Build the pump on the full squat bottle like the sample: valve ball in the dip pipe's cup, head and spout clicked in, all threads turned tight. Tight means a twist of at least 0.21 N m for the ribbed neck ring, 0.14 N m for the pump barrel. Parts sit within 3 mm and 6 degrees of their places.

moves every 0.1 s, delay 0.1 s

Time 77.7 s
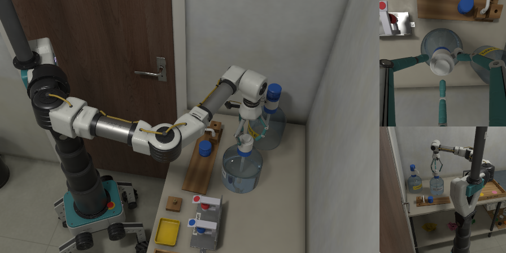C550 R556806495501600502558498581070t500459700i536521700m464521700e481739439

R499498500499425499500
R499498500499425500500e501496504
R499498500499425500500
R499498500499425500500
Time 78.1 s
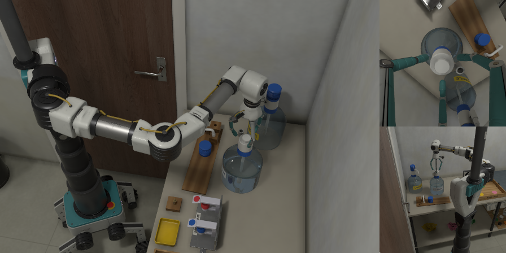C550 R556806494500600502473498596070t500459700i536521700m464521700e481738438

R499498501499425499500
R499498502500424499500e501497503
R499499502500424499500
R499500502499426500500
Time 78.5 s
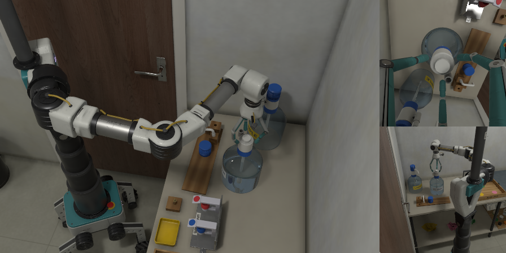C550 R557806494500600501413499550070t500459700i536521700m464521700e481737439

R499504501499436500500
R499507501499449500500
R499506501500469500500
R498503501500485499500
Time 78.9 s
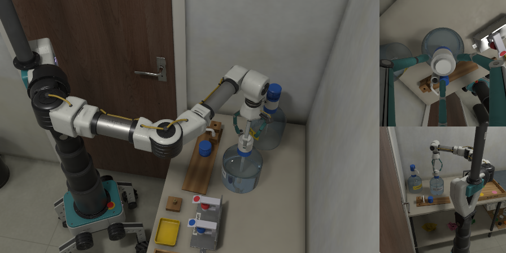C550 R557807495499600500405499469070t500459700i536521700m464521700e482737441

hold
R498498500
R498498500500500500500
hold
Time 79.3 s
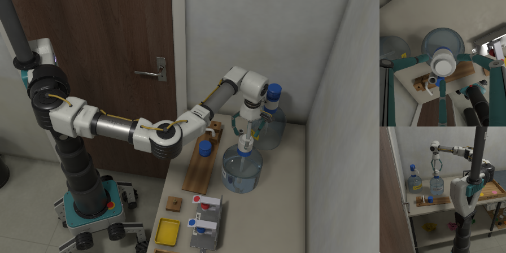C550 R557808494500600500408500461070t500459700i536521700m464521700e482738440

hold
R498504501t500505500i496497500m505498500
R498508500
R498508500500501500500t500505500i495497500m505497500
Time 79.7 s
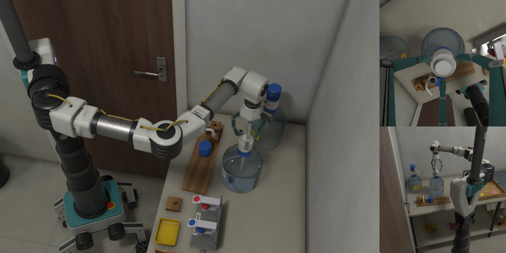C550 R557809495500600500408500461065t500462700i534519700m466520700e482738440

R499504500t500505500i495498500m505497500
Rt500505500i495498500m505497500
R498499501500501500500t500506500i495497500m505497500
R498499501500502500500t500502499i498499499m502499499
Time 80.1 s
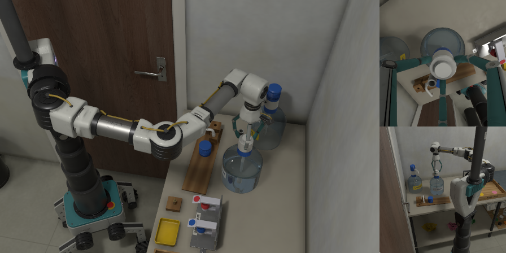C550 R557811494499600500407500462055t500467700i529517700m471517700e482739440

R498499501500505500500t500510498i488493497m512493497e501497502
R498499501500516500500t500518495i477487493m522487493
R498498500500530500500t500524493i470483490m528483490
R498498500500547500500
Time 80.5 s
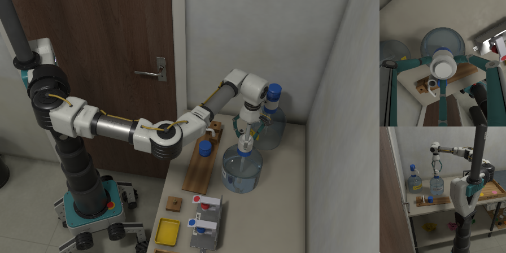C550 R557811494499600500405499468052t500468699i529516699m473516699e482739440

R498498500500559500500
R498498500499566500500e500501502
R497498500499569500500t500522494
R497498501500569500500
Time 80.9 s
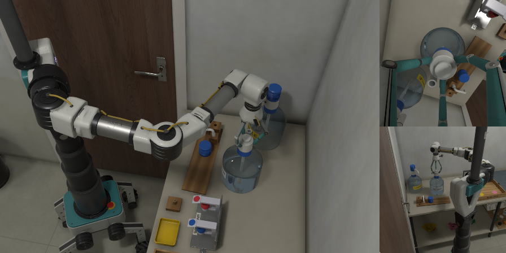C550 R557811494499600500408499539051t500469699i528517699m473516699e482740440

R497498501500570500500
R497498501500570500500e500503501
R498498501500570500500
R498498502500570500500
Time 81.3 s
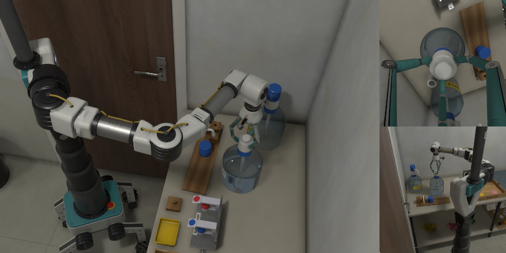C550 R557811494500600501467499594051t500469699i528517699m472516699e481740440

R498498502500570500500
R498498502500570500500e501502503
R498498502499570500500
R498498502500570500500m528485491
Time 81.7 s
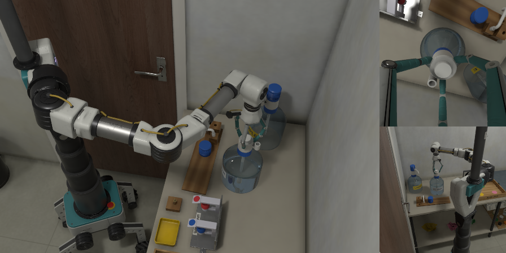C550 R557811494500600501547499588051t500469699i528516699m473516699e481742440

R498498502500570500500e501503503
R498498502500570500500
R498498502500570500500
R499498502500570500500e501504504
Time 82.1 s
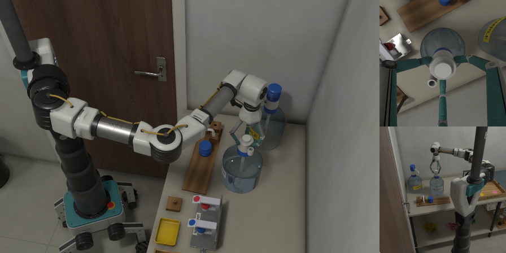C550 R557811494500600500594500535051t500469699i528516699m473516699e481742440

R499498502500569500500
R499498502500570500500e501502504
R499498501500570500500
R499498501500570500500
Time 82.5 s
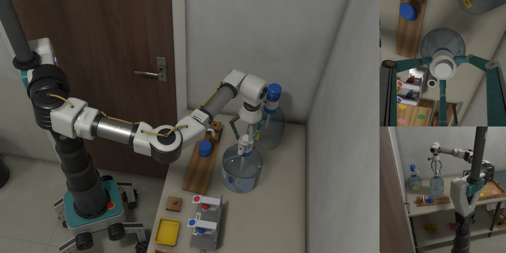C550 R557811494500600500584500445051t500469699i528516699m473516699e481744441

R499498501500569500500e500503502
R499498501500562499500
R499498501500554499500
R499498500500543500500
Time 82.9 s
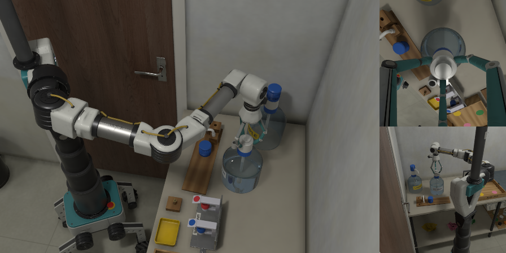C550 R557812494500600500521500402051t500469699i528517699m473516699e481745441

R499498500500534500500
R499498500500525500500
R499498500500517500500
R499498500500510500500
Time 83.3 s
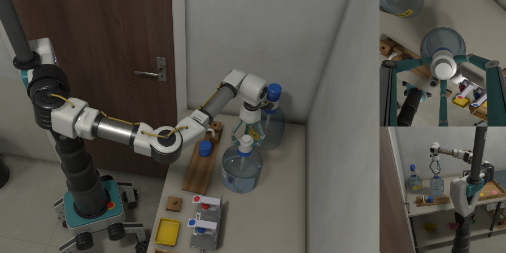C550 R557812494500600500482500402051t500469699i529515699m474517699e481746441

Ri469486490m526482491
hold
hold
R499497500t500516496i476489493m519486494
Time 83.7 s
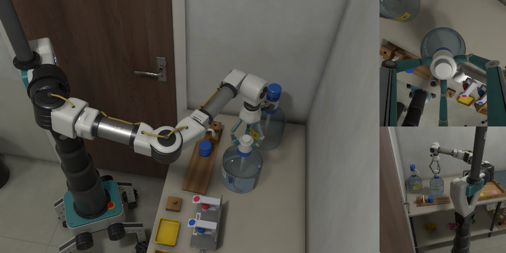C550 R557812495500600500477499403051t500469699i529516699m474517699e481746442

R499494500t500505499i492496498m507495498
R499482500500495499500t500499500i501500500m500501500
R498466501500486499500t500499500m499501500e502484500
R496447505500468499500t500499500i502501500m499501500e503475502
R491440510499451499500t500497500i503502500m497501500e503470503
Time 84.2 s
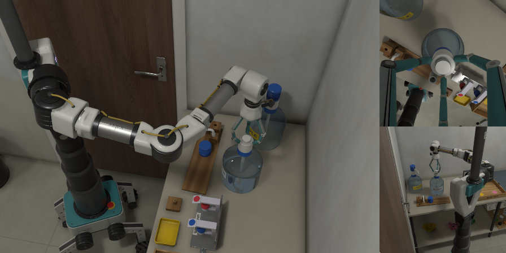C550 R557805495500600500486500401054t500467699i530516699m472519699e481744441

R485443519498438499500t500493500i505504500m493503500e503472505
R479450527498433499500t500493500m493502500e503478507
R474464536498431499500t500495501e502486508
R471477541498431499500i501501500e503491510
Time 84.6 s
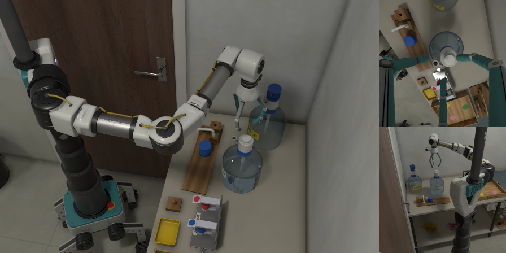C550 R553788499502600499545498411065t500461699i534519699m467521699e482735442

R469493544497431499500e503497511
R470503543496431499500e503502512
R471512542496431499500e503504512
R472518540496431500500
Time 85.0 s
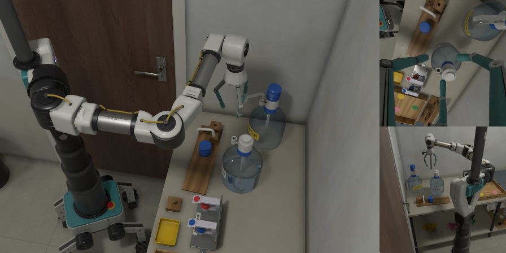C550 R544784514505600498596495473068t500459700i535520699m465521699e483732445

R474524538496431500500
R476528536496431500500
R478532533495431500500
R480534531495431500500e502514514
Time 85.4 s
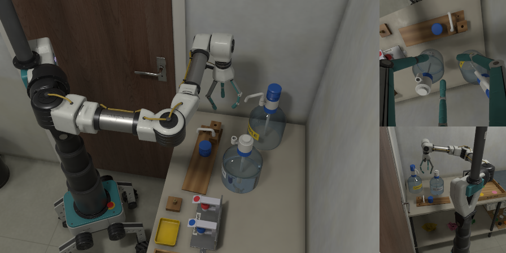C550 R535791527507600498585495552068t500459700i535520699m465521699e484736450

R481538529494431500500e501511512
R483540528494431500500
R484543526494431500500
R486546524494431500500
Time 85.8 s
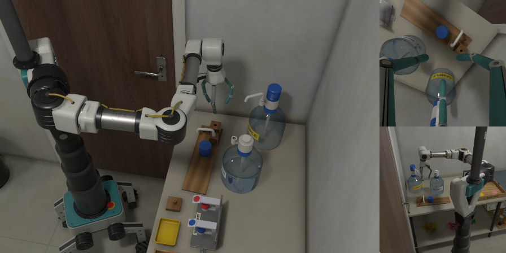C550 R529806538509600498510501600068t500459700i535520699m465521699e485740455

R488550520493431500500
R491554517493432499500e499518513
R494555514493436500500e498517512
R497553510493442500500e498516511
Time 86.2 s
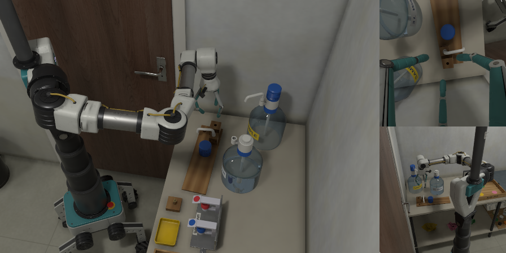C550 R525824545511599497435509575068t500459700i535520699m465521699e485746460

R499546506494452500500
R500537503496463500500
R500522501498477499500
R500510500
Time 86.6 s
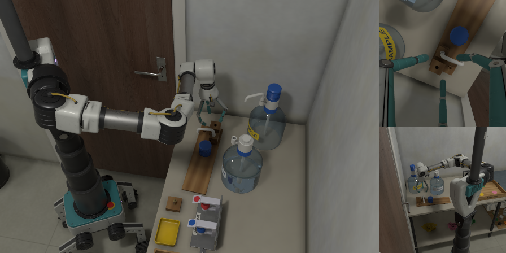C550 R525840547511599497405512529068t500459700i535520699m465521699e484751464

hold
hold
hold
R499503501t500505500i496498500m504497500
R499508500
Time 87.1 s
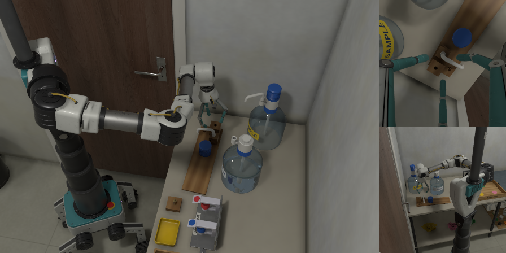C550 R526842547513599497404513524068t500459700i535520699m465521699e484753464

R499514500t500505500i496498500
R500516500500501499500t500506500i496498500m504498500
R500517500t500506500i496498500m504498500
R500516500t500506500i496498500m504498500
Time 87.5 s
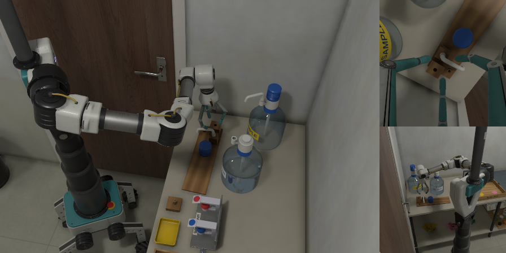C550 R526846547513599497404513524058t500465700i531518699m469518699e483755465

R501516500t500506500i496498500m504498500
R501517500t500506500i496498500m504497500
R501517500t500506500i496498500m504497500
R501517500t500506500i496498500m504497500
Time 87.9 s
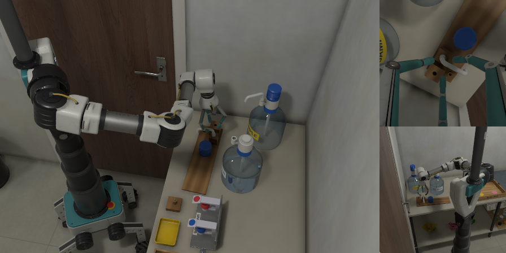C550 R527851546513599497404513525046t500473700i527515699m474515699e482758466

R501516500t500506500i496498500m504498500
R501516500t500506500i496498500m504498500
R501513500t500506500i496498500m504498500
R501510500t500506500i496497500m504498500
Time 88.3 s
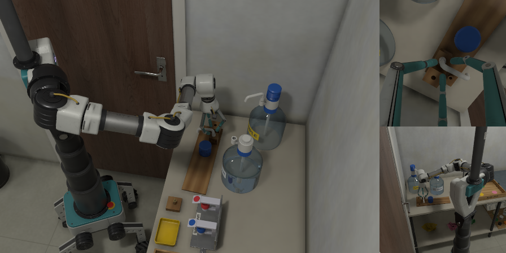C550 R527858546513599497404513525032t500481700i521513699m479512699e482761467

R500506501t500506500i496497500m504498500
R499503501t500506500i496498500m504498500
Rt500506500i496498500m504498500
Rt500501499i496498500m504498500
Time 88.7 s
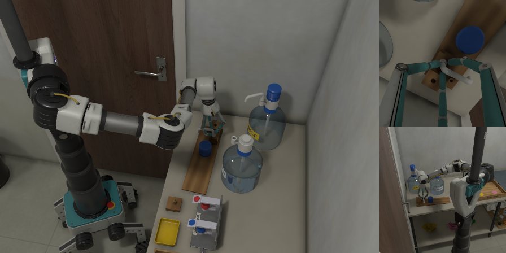C550 R528861546513599497404513525019t500489700i516509699m484509699e481763468

Rt500500499i496498500m504498500
R498499500500499500500i496498500m504498500
Ri496498500m504498500
Ri496497500m504498500
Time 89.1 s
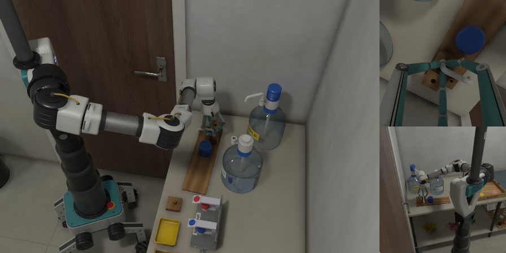C550 R528861546513599497404514525013t500489699i512507699m488507699e481763468

Ri500499500m504497500
Rt500503499i497498499m503498499
R499499501t500508497i491495496m508495496
Rt500510497i487493495m511494495
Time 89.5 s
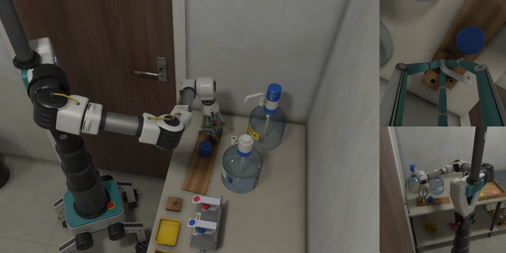C550 R528861546513599498404513524010t500489700i511506700m491505700e481763468

R498491501t500508497i490495496m509495496e502493500
R496475501
R495455497500500501500i490494496
R496439491500499502500m509494496
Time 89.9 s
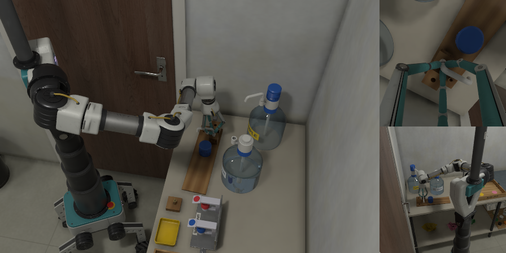C550 R528859546513599497404513524008t500491699i510506699m491505699e482761467

R500429483500499503500i490493496m510494496
R504426475500499503500
R509427467500499504500t500508497i489493495m511494495e503462468
R512431461500499504500i488493495m511493495e501463468
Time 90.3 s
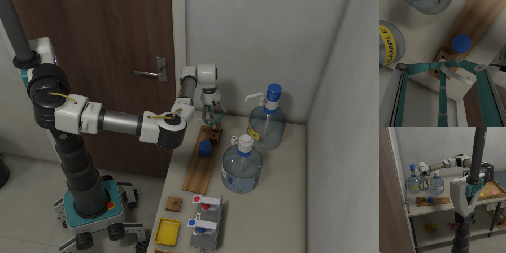C550 R527840543511599498403512523008t500490699i510506699m491505699e484750459

R516434456500499505500t500509497i487492495m512493495e498464467
R517438453500499505500i487492494
R520441449500499505500
R521445446501499504500
